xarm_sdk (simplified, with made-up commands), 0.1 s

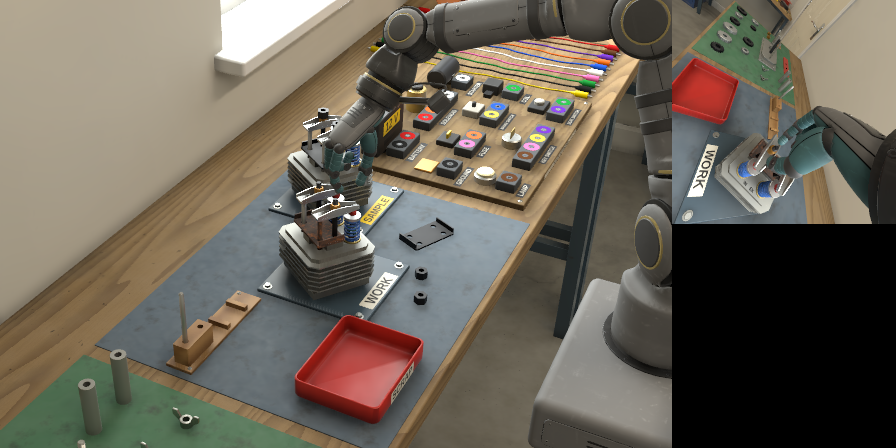R 504 13 176, -1 0 -100, 50 86 -1, 12, tips 13 22 104, 13 57 105, 5 36 62. Base. Camera 9 1082 887, 36 -75 -55, -90 -44 2
arm.set_servo_cartesian([504.3, 12.9, 176.2, -179.6, -0.3, 149.8])
arm.set_gripper_position(126)
arm.move_thumb(12.7, 22.0, 104.2)
arm.move_index(12.8, 56.9, 105.3)
arm.move_middle(5.2, 36.3, 62.0)
base.move(0.0, 0.0, 0.0)

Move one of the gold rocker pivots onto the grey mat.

arm.set_servo_cartesian([520.3, 24.3, 157.4, -180.0, 0.1, 144.4])
arm.move_thumb(12.8, 22.0, 104.3)
arm.move_index(13.2, 56.4, 105.3)
arm.move_middle(5.3, 36.3, 62.2)
base.move(0.0, -0.1, 0.0)
